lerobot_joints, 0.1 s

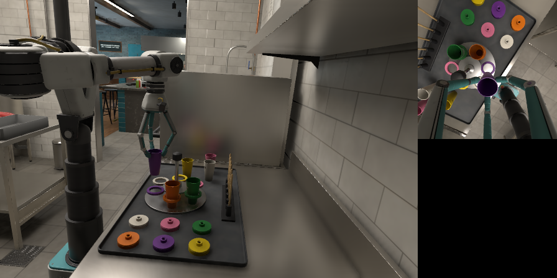R joints 79 63 -76 116 -93 95 51, 413 -233 181, 0 1 -100, -100 -2 0, 43, tips 0 -27 199, 24 14 199, -25 15 200. Torso joints 452. Base. Camera 639 -1027 462, -6 96 -26, 100 8 6
{"j1.pos": 79.2, "j2.pos": 63.0, "j3.pos": -76.4, "j4.pos": 116.2, "j5.pos": -92.8, "j6.pos": 95.3, "j7.pos": 51.3, "grip.pos": 25, "thumb_x.pos": 0.0, "thumb_y.pos": -26.5, "thumb_z.pos": 199.5, "index_x.pos": 23.7, "index_y.pos": 14.3, "index_z.pos": 199.4, "middle_x.pos": -25.2, "middle_y.pos": 14.9, "middle_z.pos": 199.7, "t1.pos": 452.3, "forward.pos": 0.0, "left.pos": 0.0, "turn_left.pos": 0.0}

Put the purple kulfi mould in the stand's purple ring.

{"j1.pos": 76.1, "j2.pos": 64.2, "j3.pos": -77.7, "j4.pos": 114.6, "j5.pos": -96.1, "j6.pos": 92.0, "j7.pos": 48.5, "grip.pos": 16, "thumb_x.pos": 0.0, "thumb_y.pos": -21.2, "thumb_z.pos": 198.2, "index_x.pos": 16.6, "index_y.pos": 9.6, "index_z.pos": 197.3, "middle_x.pos": -17.7, "middle_y.pos": 10.4, "middle_z.pos": 198.0, "t1.pos": 452.2, "forward.pos": 0.0, "left.pos": 0.0, "turn_left.pos": 0.0}
